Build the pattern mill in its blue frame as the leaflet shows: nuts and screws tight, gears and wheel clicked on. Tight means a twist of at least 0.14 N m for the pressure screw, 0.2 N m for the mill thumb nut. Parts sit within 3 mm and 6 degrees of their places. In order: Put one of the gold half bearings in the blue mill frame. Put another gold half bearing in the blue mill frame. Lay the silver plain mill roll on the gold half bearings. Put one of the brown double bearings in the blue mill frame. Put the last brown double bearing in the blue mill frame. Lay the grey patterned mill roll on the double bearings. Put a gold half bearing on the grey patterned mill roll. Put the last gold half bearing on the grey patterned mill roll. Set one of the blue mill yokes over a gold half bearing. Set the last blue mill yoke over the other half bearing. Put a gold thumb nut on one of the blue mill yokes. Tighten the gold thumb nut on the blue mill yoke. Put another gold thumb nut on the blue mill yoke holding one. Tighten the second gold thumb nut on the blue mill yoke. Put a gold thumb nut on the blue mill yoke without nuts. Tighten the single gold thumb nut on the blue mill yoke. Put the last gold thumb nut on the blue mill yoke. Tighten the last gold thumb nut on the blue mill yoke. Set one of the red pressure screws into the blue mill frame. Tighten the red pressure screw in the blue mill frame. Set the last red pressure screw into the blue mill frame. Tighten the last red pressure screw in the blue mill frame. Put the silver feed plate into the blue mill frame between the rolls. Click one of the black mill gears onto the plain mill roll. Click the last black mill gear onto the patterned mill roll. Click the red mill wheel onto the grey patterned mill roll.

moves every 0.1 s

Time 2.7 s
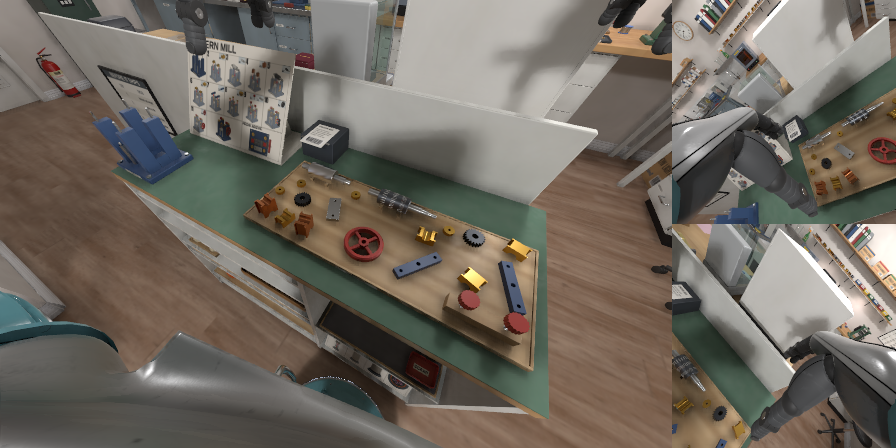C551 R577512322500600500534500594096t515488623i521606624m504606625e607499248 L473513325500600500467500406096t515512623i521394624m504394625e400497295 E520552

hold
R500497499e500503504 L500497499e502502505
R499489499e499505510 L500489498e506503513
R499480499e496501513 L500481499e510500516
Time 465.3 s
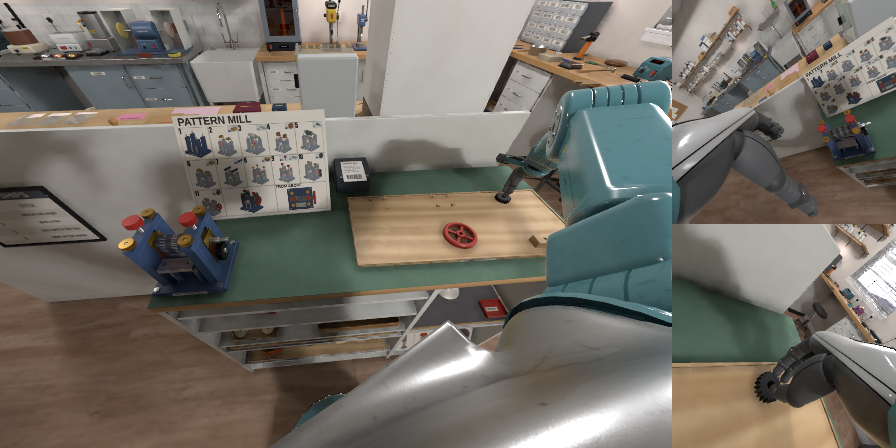C547 R642618391500600500564500577012t515533625i524560626m506560625e589533323 L406514275500600500550500413096t515512623i521394624m504394625e379512214 E470548

Rt500497500i500502500m500502500
Rt500492500i500508500m500508500
Rt500487500i500513500m500513500
Rt500484500i500516500m500516500
Rt500487500i500512500m500512500
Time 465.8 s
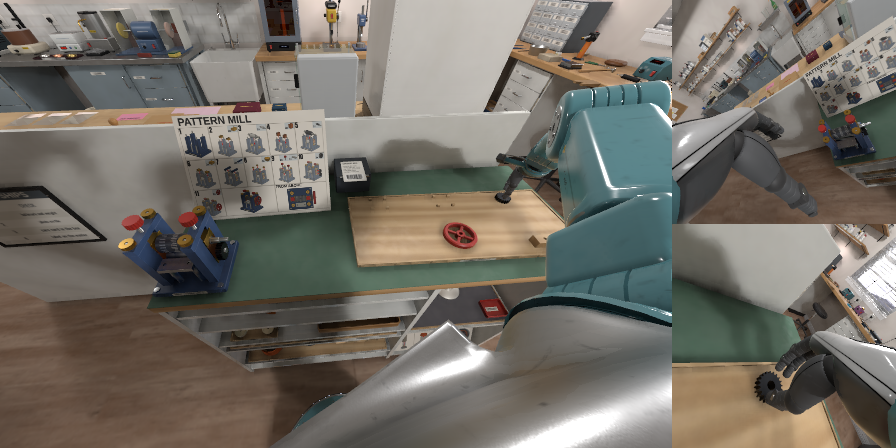C547 R642618391500600500564500577038t515521625i524573626m506574625e589533323 L406514275500600500550500413096t515512623i521394624m504394625e379512214 E470548

Ri500507500
hold
hold
hold
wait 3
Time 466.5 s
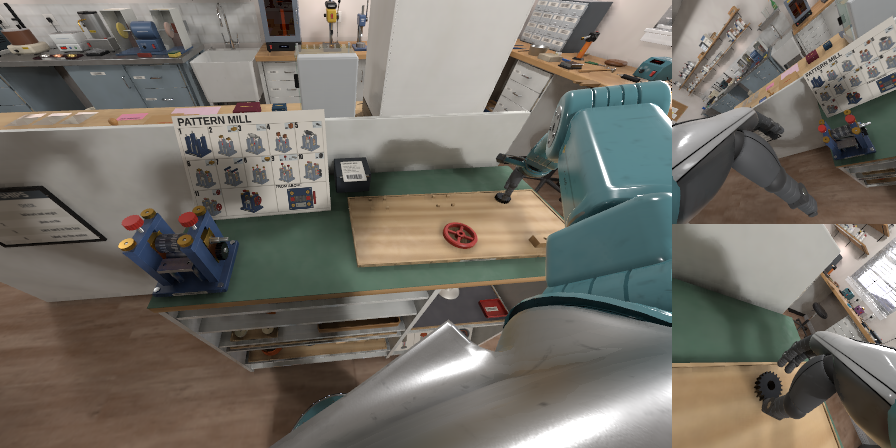C547 R642618391500600500564500577052t515513625i524580626m506580625e589533323 L406514275500600500550500413096t515512623i521394624m504394625e379512214 E470548

R500496499
R500492499
R500490500
R500492500
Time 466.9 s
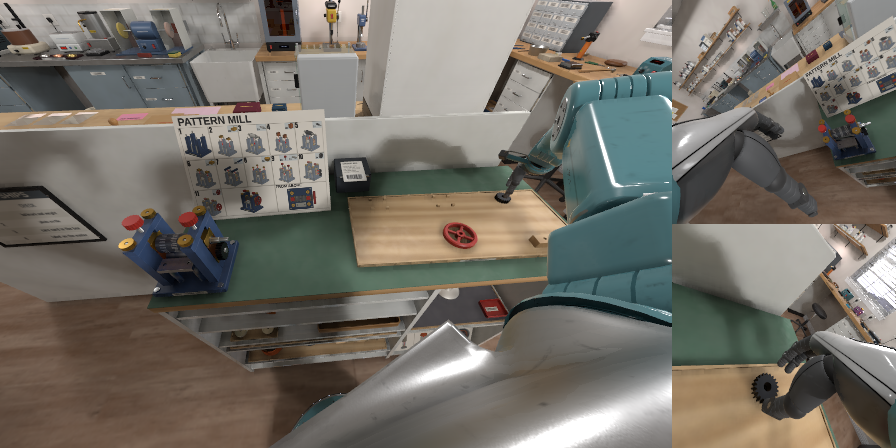C547 R642615391500600500564500577052t515513625i524580626m506580625e589531323 L406514275500600500550500413096t515512623i521394624m504394625e379512214 E470548

R500495500
hold
hold
R500500500
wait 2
R500510500
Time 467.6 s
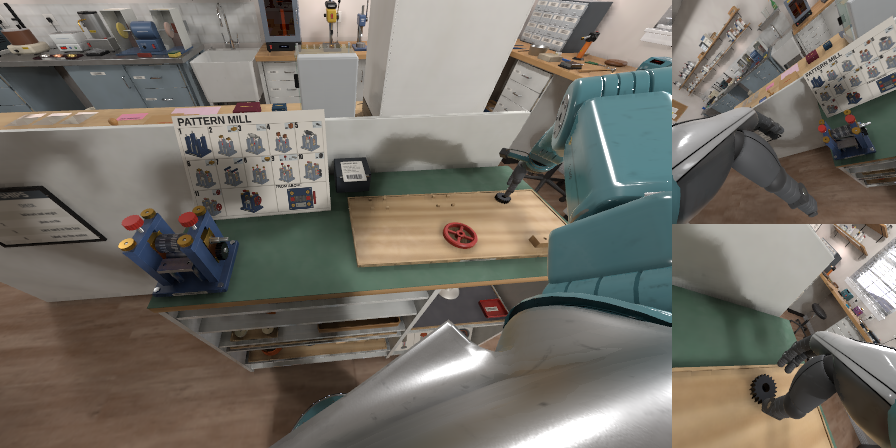C547 R642614391500600500564500577052t515513625i524580626m506580625e588530323 L406514275500600500550500413096t515512623i521394624m504394625e379512214 E470548

R500517499
R500514499
hold
hold
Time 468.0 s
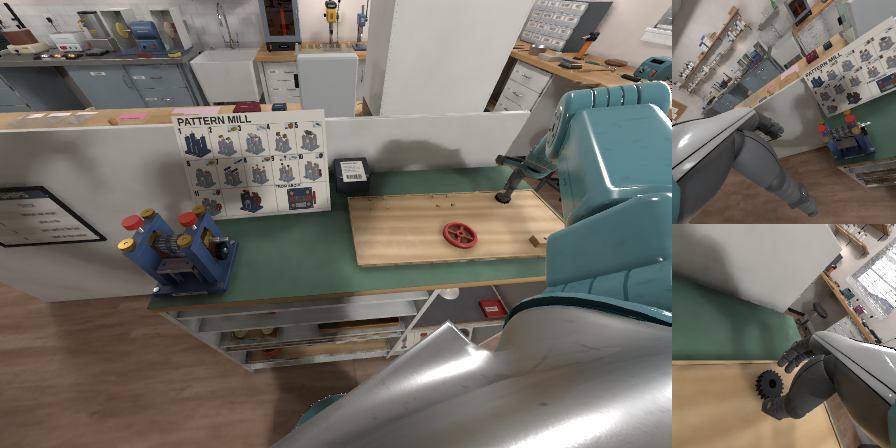C547 R642619391500600500564500577052t515513625i524580626m506580625e589534323 L406514275500600500550500413096t515512623i521394624m504394625e379512214 E470548

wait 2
Rt500504500i500497500m500497500
Rt500509500i500491500m500492500
Rt500513500i500488500m500488500
Rt500512500i500487500m500488500
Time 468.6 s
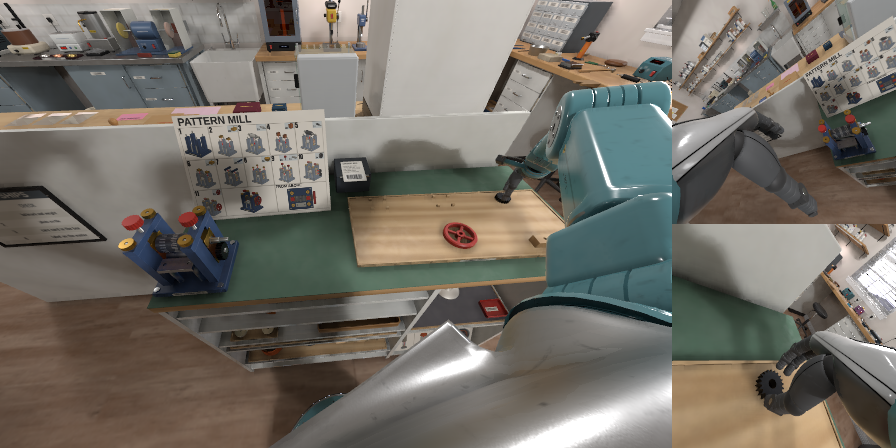C547 R642619391500600500564500577036t515521625i524572626m506572625e589533323 L406514275500600500550500413096t515512623i521394624m504394625e379512214 E470548

Rt500511500i500488500m500488500
Rt500504500i500493500m500495500
Rt500504500m500496500
Rt500502499i500497499m500498499
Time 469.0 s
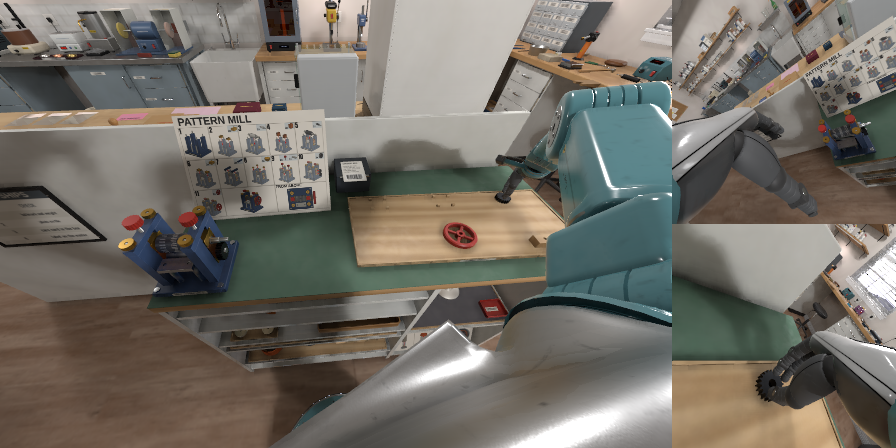C547 R642619391500600500564500577016t515531625i524561626m506562625e589533323 L406514275500600500550500413096t515512623i521394624m504394625e379512214 E470548

Rt501509497i499495498m500495498
Rt500502500i500499500m500499500
Rt501506499i500498500m500498500
Rt501509498i499496499m500496499
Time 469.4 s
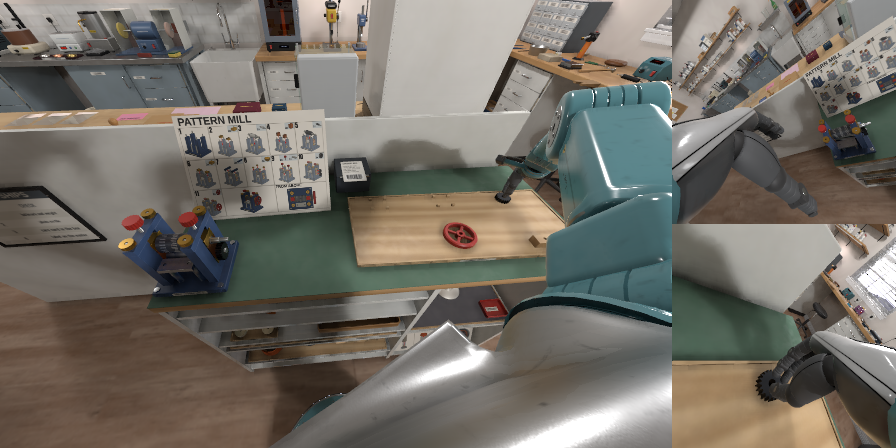C547 R642619391500600500564500577006t516537623i524557625m506559625e589533323 L406514275500600500550500413096t515512623i521394624m504394625e379512214 E470548

Rt500498501i500502501m500501501
Ri501504501
Rt499488502i501509501m500508501
Rt500486500i500512500m500512500
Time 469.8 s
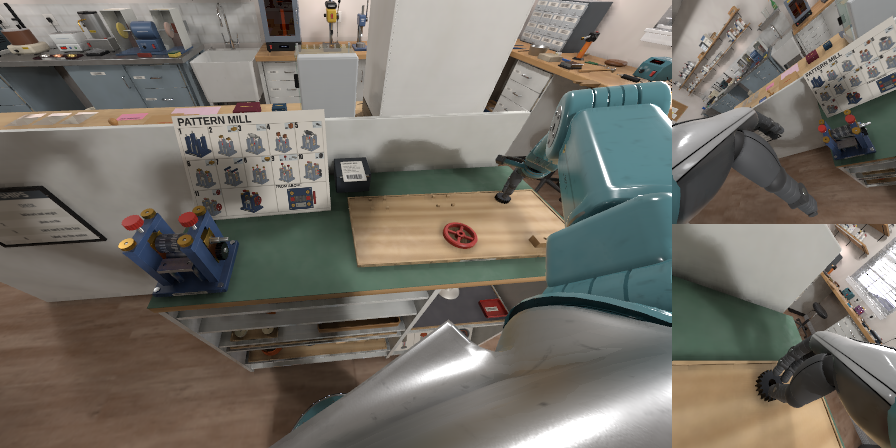C547 R642619391500600500564500577017t515531625i524563626m507563625e589533323 L406514275500600500550500413096t515512623i521394624m504394625e379512214 E470548

Rt500484500i500515500m500515500
Rt500484500i500515500m500515500
hold
hold
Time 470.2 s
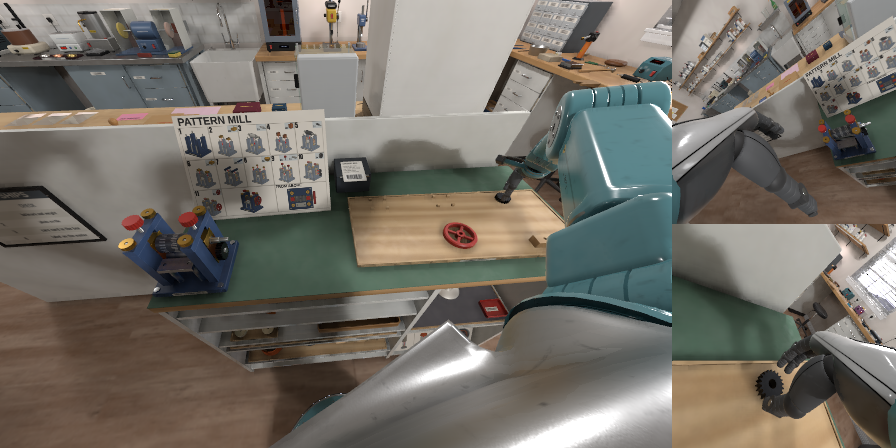C547 R642619391500600500564500577050t515514625i524579626m507580625e589533323 L406514275500600500550500413096t515512623i521394624m504394625e379512214 E470548

Rt500498500
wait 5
R500495500
R500490500
R500488500
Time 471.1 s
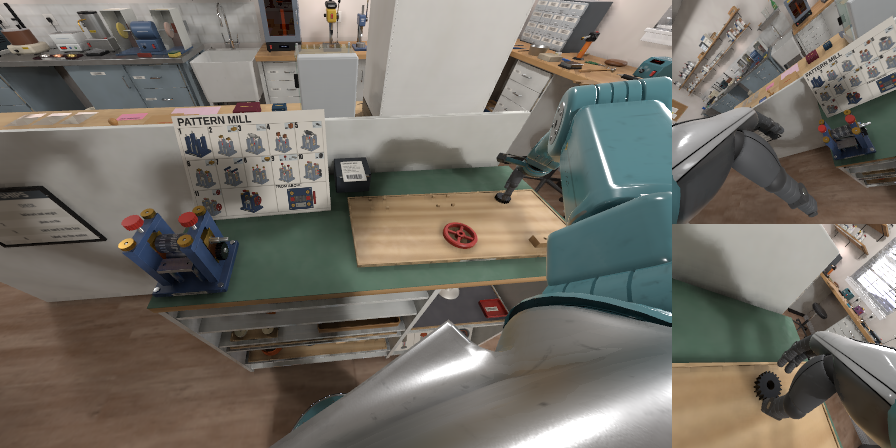C547 R642617391500600500564500577052t515513625i524580626m507580625e589532323 L406514275500600500550500413096t515512623i521394624m504394625e379512214 E470548

R500490500
R501494500
hold
hold
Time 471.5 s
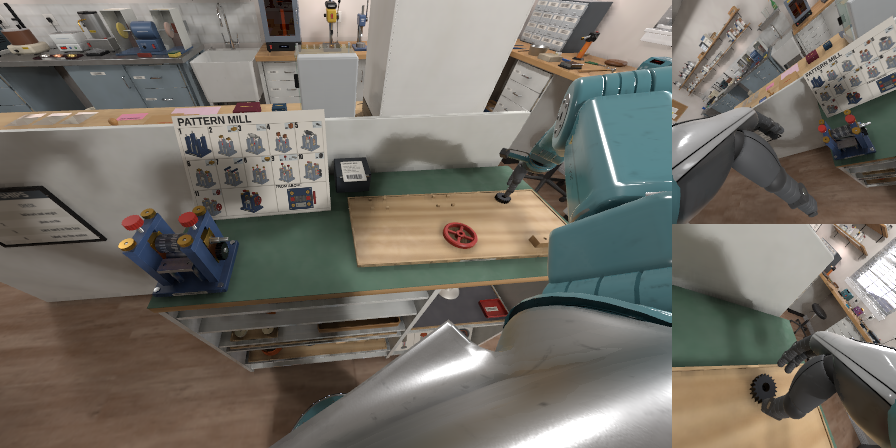C547 R642614391500600500564500577052t515513625i524580626m507580625e589530323 L406514275500600500550500413096t515512623i521394624m504394625e379512214 E470548

hold
hold
R500510500
R500517500501500499500
R500514500
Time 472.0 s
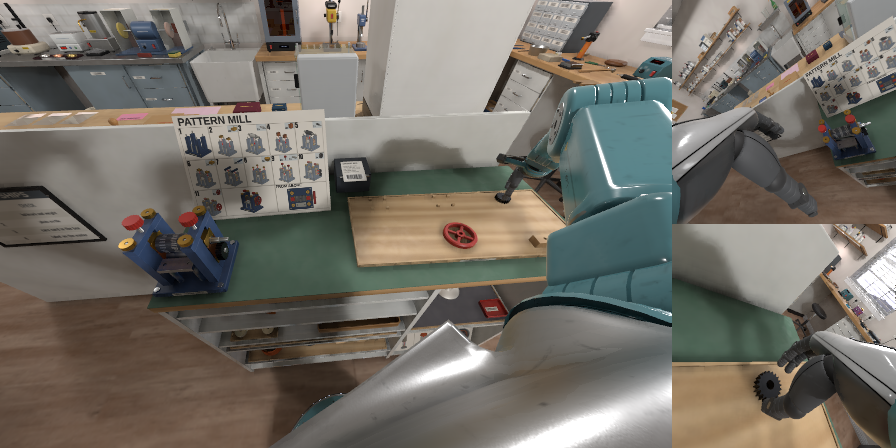C547 R642618391501600501564499577052t515513625i524580626m507580625e589532323 L406514275500600500550500413096t515512623i521394624m504394625e379512214 E470548

hold
hold
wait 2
Rt500504500i500497500m500497500
Rt500509500i500491500m500492500
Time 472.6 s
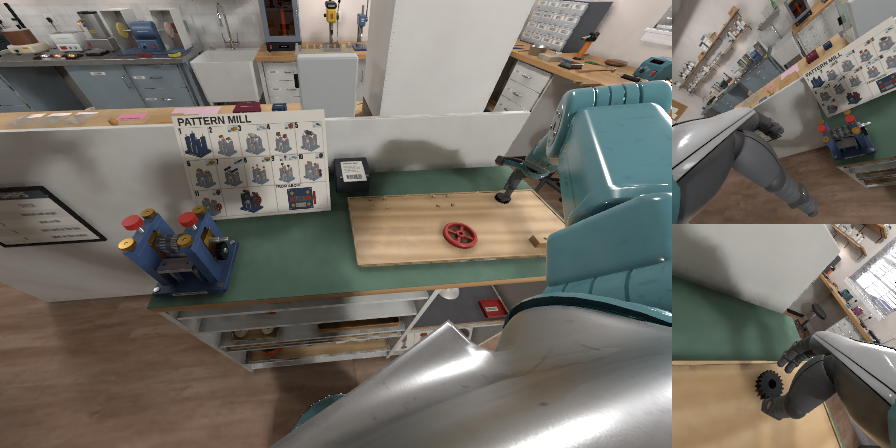C547 R642619391501600501564499577051t515514625i524579626m507580625e589533323 L406514275500600500550500413096t515512623i521394624m504394625e379512214 E470548

Rt500512500i500488500m500488500
Rt500512500i500487500m500488500
Rt500511500i500489500m500488500
Rt500506500m500495500
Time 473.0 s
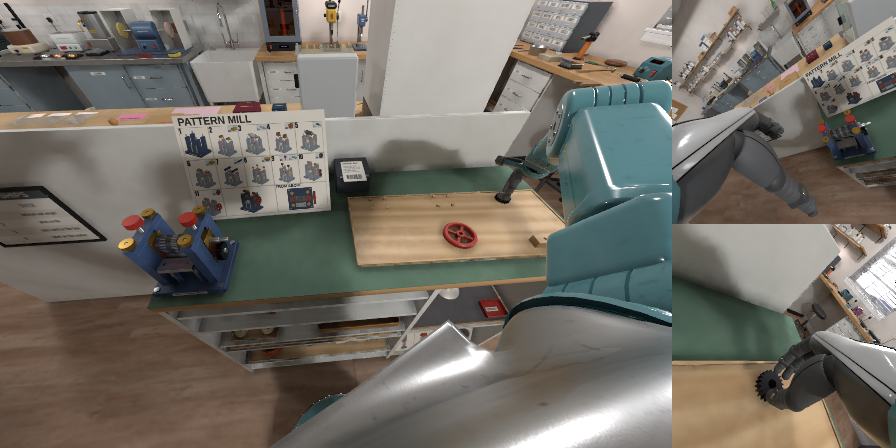C547 R642619391501600501564499577022t515528625i524564626m507565626e589533323 L406514275500600500550500413096t515512623i521394624m504394625e379512214 E470548

Rt500504500m500495500
Rt500502499i500497499m500498499
Rt501509497i499495498m500494498
Rt500502499i500499499m500499499
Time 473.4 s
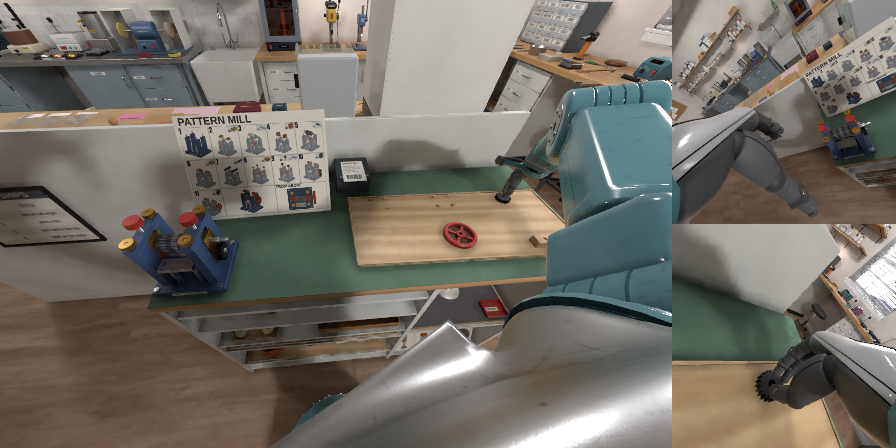C547 R642619391501600501564499577008t516535623i523558624m507559624e589533323 L406514275500600500550500413096t515512623i521394624m504394625e379512214 E470548

Rt500506498i499498499m500497499
Rt500509497i499496499m499496498
Rt501512496i499494498m499494498
Rt501508498m500497499
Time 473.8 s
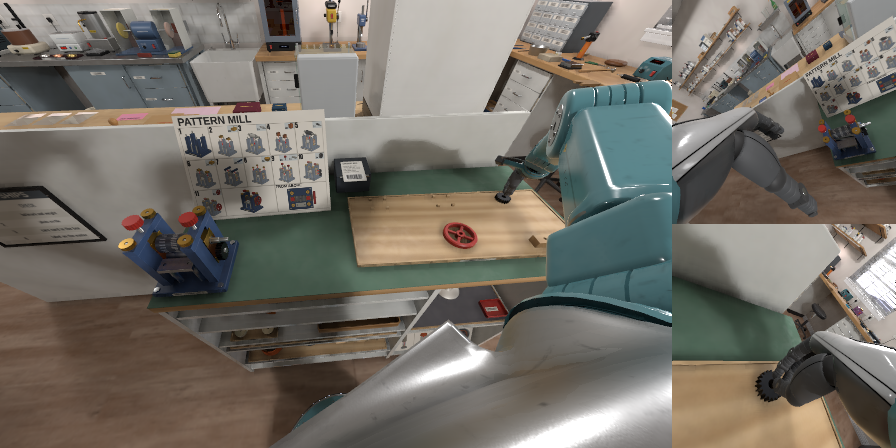C547 R642619391501600501564499577000t516544620i523554623m506554622e589533323 L406514275500600500550500413096t515512623i521394624m504394625e379512214 E470548

Rt500501500i500501500m500501500
Rt499488503i501511502m500512502
Rt499474504i502520502m500522503
Rt499472503i501523501m500523502
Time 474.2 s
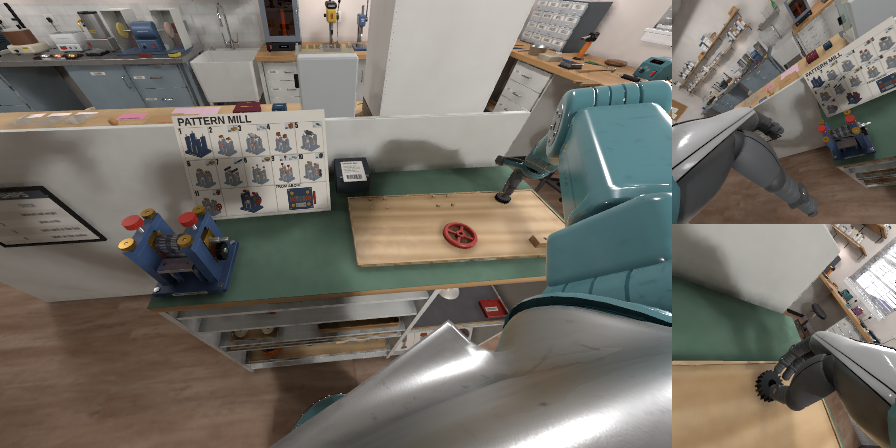C547 R642619391501600501564499577028t515527624i524569625m506571625e589533323 L406514275500600500550500413096t515512623i521394624m504394625e379512214 E470548

Rt500480501
hold
hold
Rt500499500
hold
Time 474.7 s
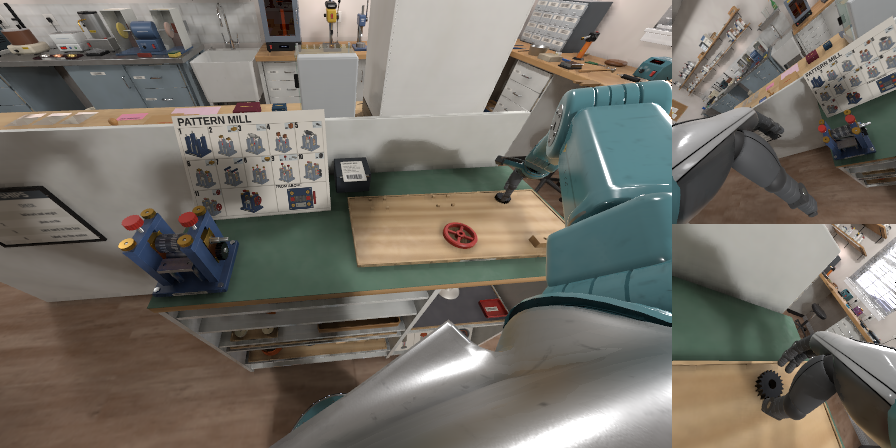C547 R642619391501600501564499577053t515513624i524581625m506581625e589533323 L406514275500600500550500413096t515512623i521394624m504394625e379512214 E470548

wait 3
R500495500
R500490500
R500488500
R500490500
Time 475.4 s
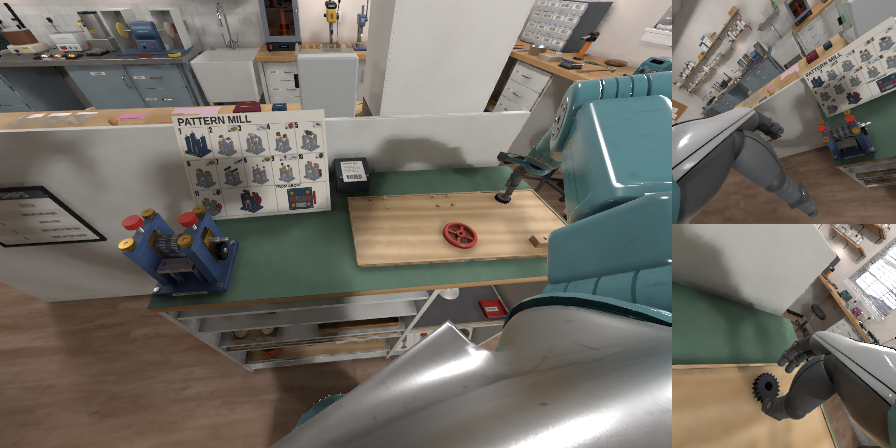C547 R642615391501600501564499577053t515513624i524581625m506581625e589530323 L406514275500600500550500413096t515512623i521394624m504394625e379512214 E470548

R501494499
hold
R500499500
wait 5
R499500500
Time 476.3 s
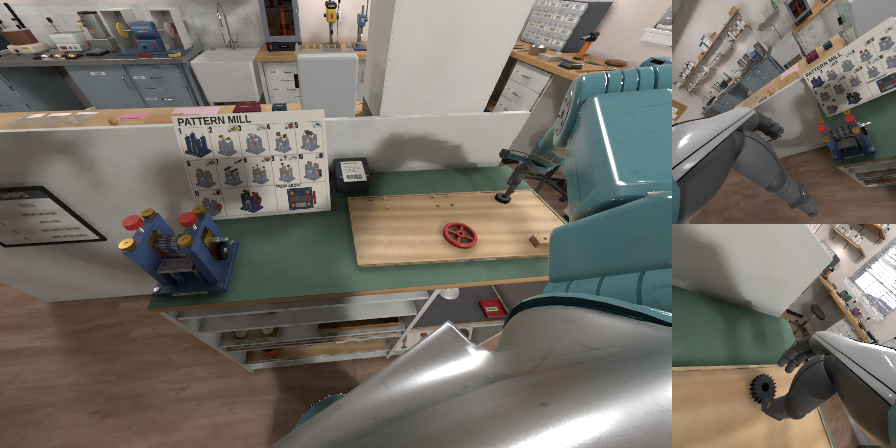C547 R642614391501600501564499577053t515513624i524581625m506581625e588529323 L406514275500600500550500413096t515512623i521394624m504394625e379512214 E470548

hold
hold
hold
R500500501
R500499502501500501500
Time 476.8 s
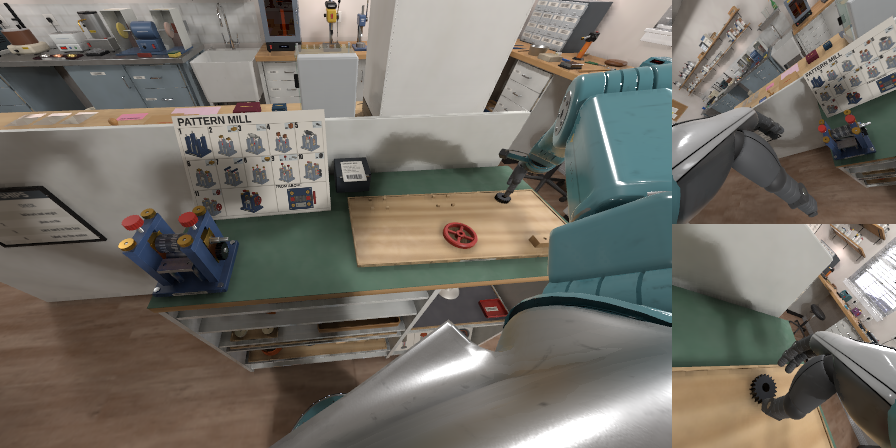C547 R642614391501600501564499577053t515513624i524581625m506581625e588529323 L406514275500600500550500413096t515512623i521394624m504394625e379512214 E470548

R500497505504500501500
R501495508508500501500
R501492511511500501500
R501489513513500501500
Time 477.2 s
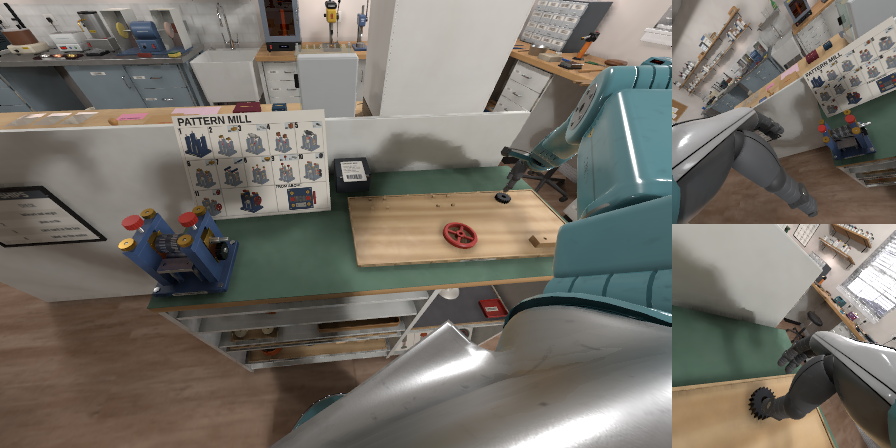C547 R642611395499599513564490576053t515513624i524581625m506581625e592528321 L406514275500600500550500413096t515512623i521394624m504394625e379512214 E470548

R501486515515502502500
R501483517517504502500
R501480518518505501500
R501478517518507501500e527505477
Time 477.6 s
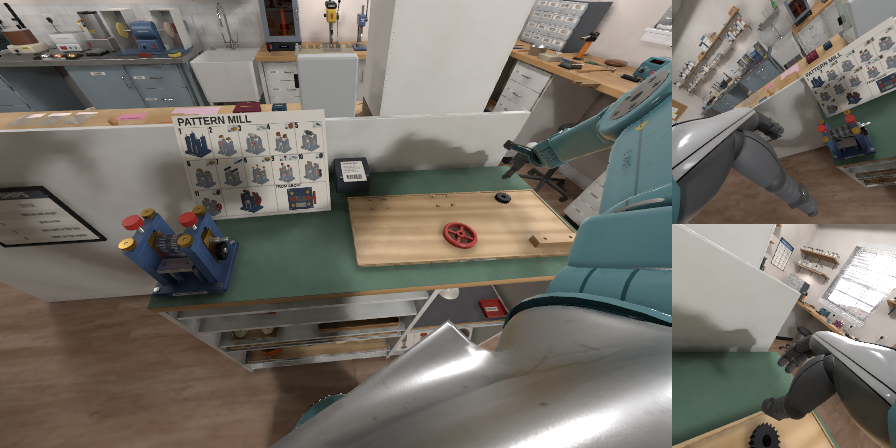C547 R642603403499593537568474568053t515513624i524581625m506581625e600526315 L406514275500600500550500413096t515512623i521394624m504394625e379512214 E470548

R500477515517510502500e528510476
R499477512515512503500e525515478
R499476509512513504500e522519479
R500478505508514505500e519524480
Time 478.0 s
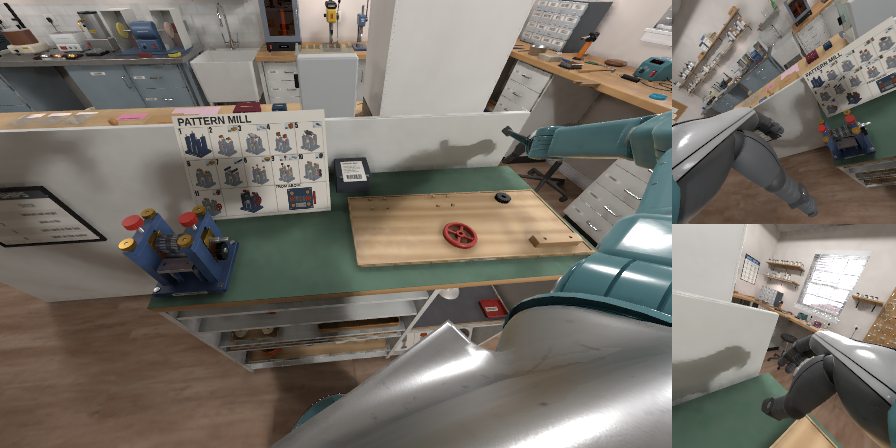C547 R642593409503584554581466548053t515513624i524581625m506581625e610532306 L406514275500600500550500413096t515512623i521394624m504394625e379512214 E470548

R503481500504513505500e514528484
R507489494499511504500e510530487
R511498489493509502500e504532491
R513510485488506500500e500531495
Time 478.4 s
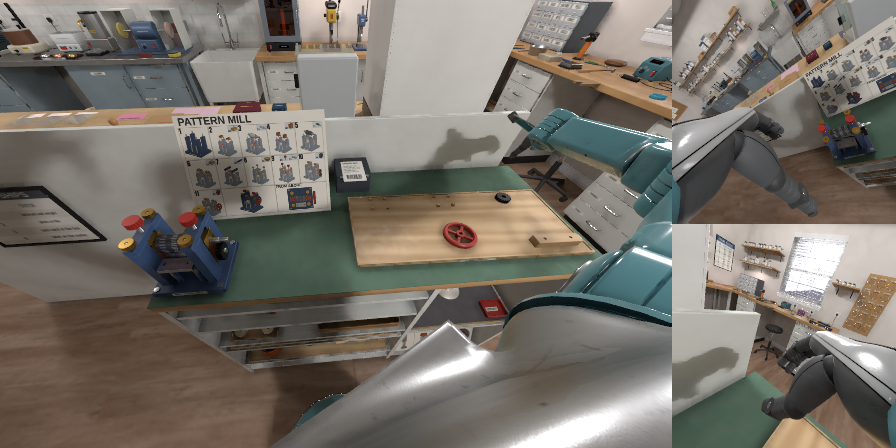C547 R645590405507587549589473537053t515513624i524581625m506581625e614544300 L406514275500600500550500413096t515512623i521394624m504394625e379512214 E470548

R512520483484502500500e496529500
R510527482482500500500e492528503
R503530483481497500500e490525506
R497531485481495500500e488522507
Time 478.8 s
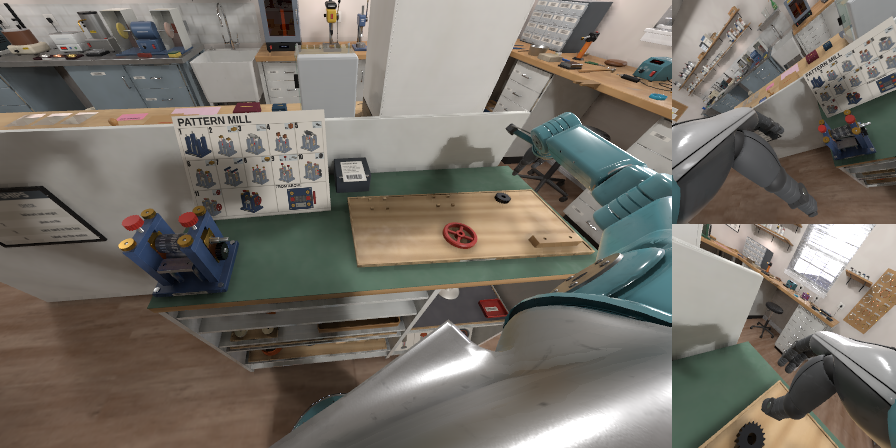C547 R648602397506597525588484544053t515513624i524581625m506581625e612555301 L406514275500600500550500413096t515512623i521394624m504394625e379512214 E470548

R492529487482493501500e488519508
R489525490485493502500e488515508
R488520493487493502500e488511508
R490515495490494502500e491507507
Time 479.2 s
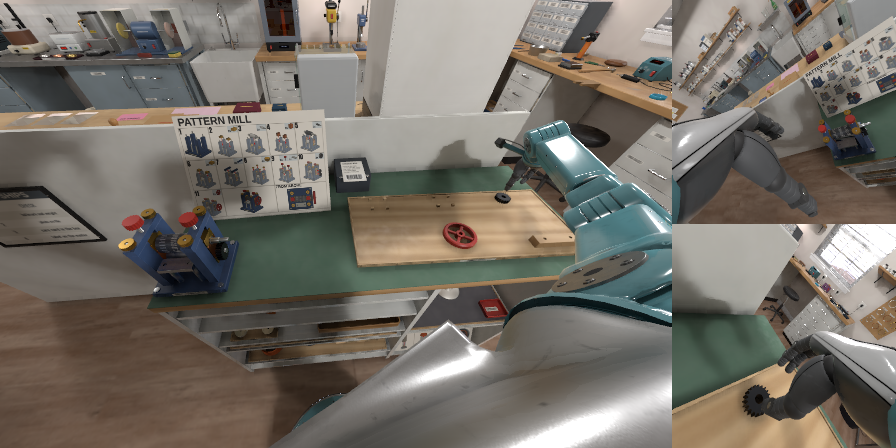C547 R643612393501600505583496555053t515513624i524581625m506581625e606562304 L406514275500600500550500413096t515512623i521394624m504394625e379512214 E470548

R492511496493496502500e494505504
R495506498
R498502499499499500500
hold
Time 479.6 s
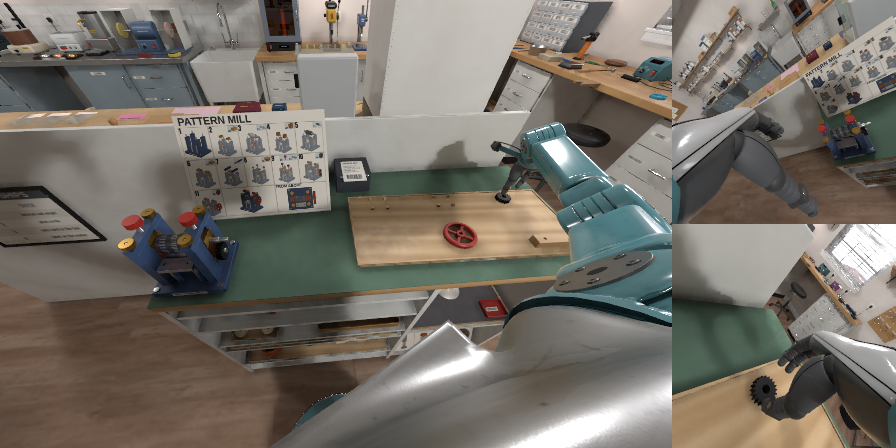C547 R641614391500600500582500558053t515513624i524581625m506581625e605563306 L406514275500600500550500413096t515512623i521394624m504394625e379512214 E470548

hold
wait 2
R501509500
R501518499
R500521499
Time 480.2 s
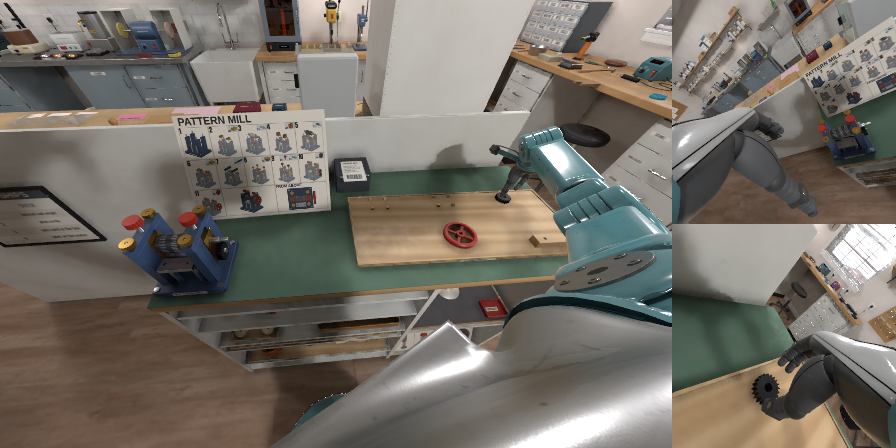C547 R642617391500600500582500558053t515513624i524581625m506581625e604564306 L406514275500600500550500413096t515512623i521394624m504394625e379512214 E470548

R500518500
R500513500
R500509500
hold
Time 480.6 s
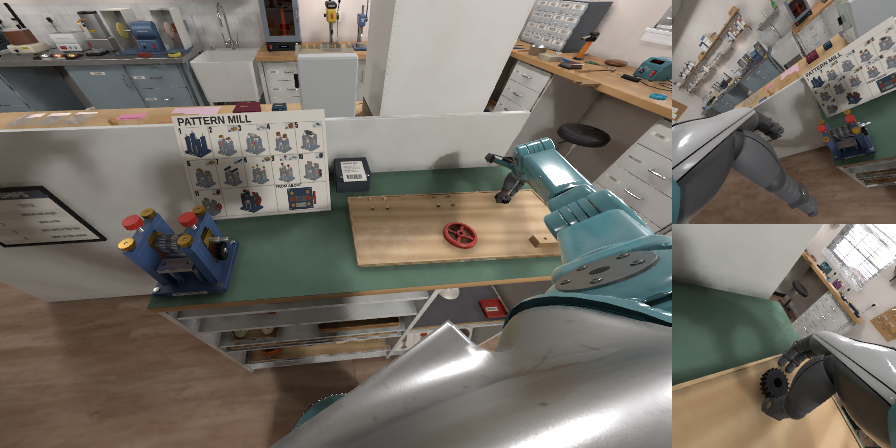C547 R642623391500600500582500558053t515513624i524581625m506581625e602567306 L406514275500600500550500413096t515512623i521394624m504394625e379512214 E470548

hold
hold
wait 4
R501500500t500506500i500494500m500495500
Rt500511500i500489500m500489500
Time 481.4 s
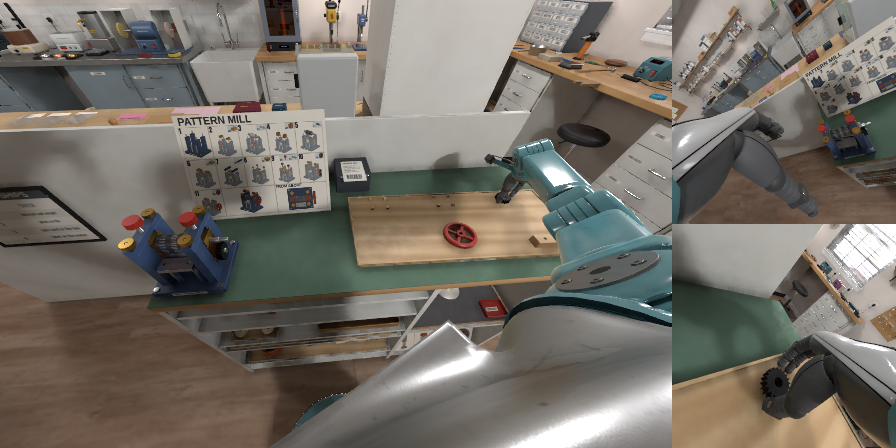C547 R642624391500600500582500557047t515516624i524577625m506578625e602567307 L406514275500600500550500413096t515512623i521394624m504394625e379512214 E470548

Rt500512500i500488500m500488500
Rt500498500i500489500m500488500
Rt500500499i499500500m501500500
Rt502519496i498495498m500495497
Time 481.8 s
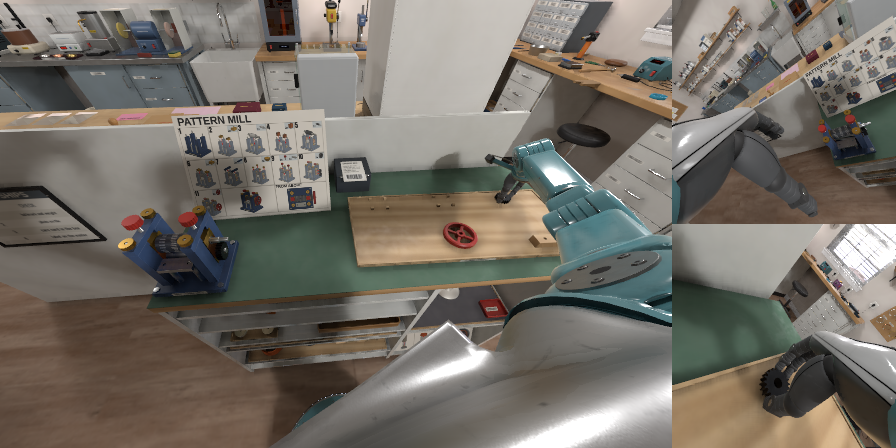C547 R642624391500600500582500558038t515518624i524570625m506569626e602567307 L406514275500600500550500413096t515512623i521394624m504394625e379512214 E470548

Rt504538488i498489496m500489494
Rt505545482i498480494m499481492
Rt504541483i498478494m499480492
Rt504541483i497476493m499479492
Rt504541482m499479491
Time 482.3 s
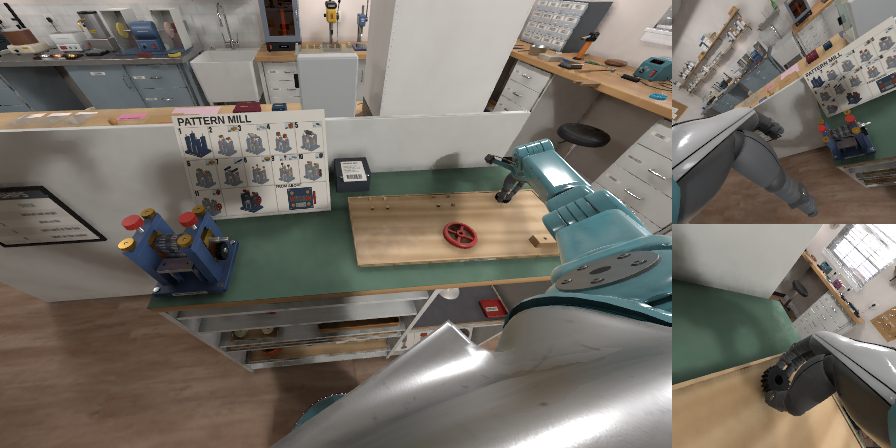C547 R642624391500600500582500558033t516523624i524572625m506570625e602567307 L406514275500600500550500413096t515512623i521394624m504394625e379512214 E470548

hold
hold
R500490500
R499478499
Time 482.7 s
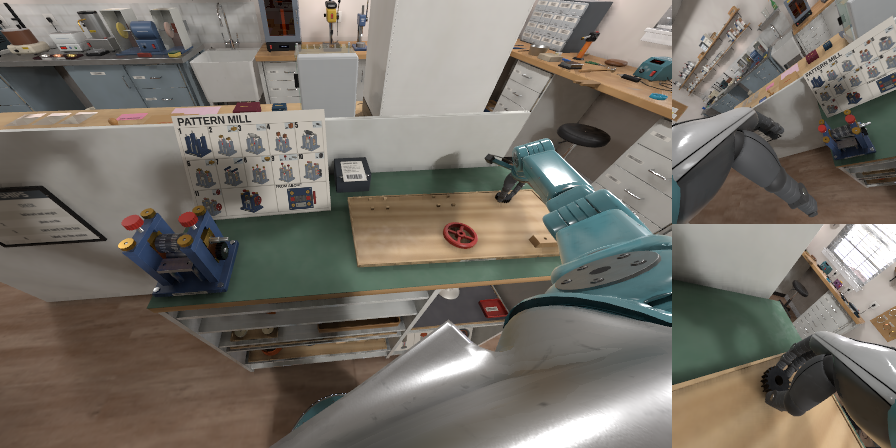C548 R642622391500600500582500558033t515523624i524571625m505570625e603566306 L406514275500600500550500413096t515512623i521394624m504394625e379512214 E470548

R496461498
R489450496
R472454491500499503500e516491485
R454467485501497506500e514503480
